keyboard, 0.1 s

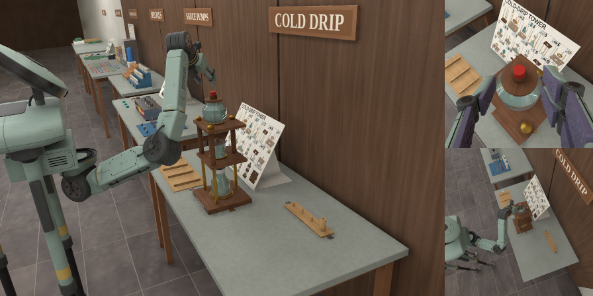R -85 288 1431, 28 66 69, 93 0 -37, 55. Base. Camera 854, -3 38 93, 100 7 0

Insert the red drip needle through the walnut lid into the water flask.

> a3 r9 s7 z5
